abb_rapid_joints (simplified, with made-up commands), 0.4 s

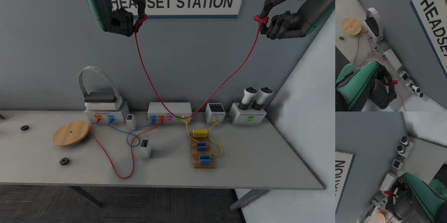R joints 84 54 -27 103 88 -104 141, 508 -223 480, 42 84 -34, 30 -49 -82, 1, tips 18 34 106, 19 57 108, 7 44 68, -10 41 61, -21 40 55. L joints 115 44 -69 99 101 -87 150, 505 49 483, 27 -87 -41, -33 -49 81, 1, tips 17 -35 106, 18 -56 108, 7 -44 68, -10 -41 61, -21 -40 55. Torso joints 260. Base. Head 0 35. Camera 137 -7 520, 75 0 -66, 0 -100 -1
T_ROB_R: MoveAbsJ [83.7,54.1,-27.2,103.1,87.7,-103.5,141.3], v10, fine, tool0;
T_ROB_R: g_MoveTo 1.4;
T_ROB_R: Set_thumb [18.1,34.1,106.4];
T_ROB_R: Set_index [18.6,56.9,107.9];
T_ROB_R: Set_middle [6.7,44.3,67.9];
T_ROB_R: Set_ring [-9.6,41.0,60.6];
T_ROB_R: Set_little [-21.0,40.1,54.8];
T_ROB_L: MoveAbsJ [115.4,44.5,-68.6,98.5,101.2,-87.2,149.6], v10, fine, tool0;
T_ROB_L: g_MoveTo 0.5;
T_ROB_L: Set_thumb [17.5,-34.7,106.4];
T_ROB_L: Set_index [18.5,-56.4,108.2];
T_ROB_L: Set_middle [6.7,-43.9,67.7];
T_ROB_L: Set_ring [-9.6,-41.4,60.6];
T_ROB_L: Set_little [-21.3,-40.0,54.8];
Set_torso [259.6];
Set_base [0.0,0.0,0.0];
Set_head [0.1,35.1];

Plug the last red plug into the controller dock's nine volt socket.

T_ROB_R: MoveAbsJ [83.1,54.7,-26.8,102.7,88.0,-103.2,140.4], v100, fine, tool0;
T_ROB_R: g_MoveTo 0.0;
T_ROB_R: Set_thumb [18.0,37.0,105.2];
T_ROB_R: Set_index [18.9,53.6,106.9];
T_ROB_R: Set_middle [6.7,44.3,68.1];
T_ROB_R: Set_ring [-9.8,41.4,60.1];
T_ROB_R: Set_little [-21.0,40.2,54.5];
T_ROB_L: MoveAbsJ [115.6,43.4,-68.9,97.9,100.9,-87.3,149.9], v100, fine, tool0;
T_ROB_L: Set_thumb [18.0,-36.9,105.5];
T_ROB_L: Set_index [19.5,-53.4,107.1];
T_ROB_L: Set_middle [6.7,-43.9,68.4];
T_ROB_L: Set_ring [-9.7,-41.4,60.9];
T_ROB_L: Set_little [-21.0,-40.0,54.7];
Set_base [-6.1,25.1,-0.7];
